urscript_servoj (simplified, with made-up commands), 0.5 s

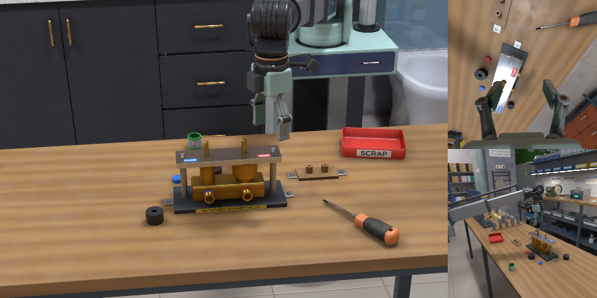R joints 19 103 213 213 0 -103 47, 868 -277 183, 0 0 -100, 91 41 0, 76. Torso joints 503. Base. Camera 2130 -461 798, -89 6 -46, 8 100 -2
servoj([0.3262, 1.7962, 0.213, 0.213, 0.0003, -1.7953, 0.8233])
rq_move(54)
set_torso([0.503])
set_base([0.000, 0.000, 0.0000])

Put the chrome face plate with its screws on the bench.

servoj([0.4047, 1.7786, 0.204, 0.204, 0.0041, -1.7781, 1.1636])
set_base([0.000, 0.000, -0.0001])
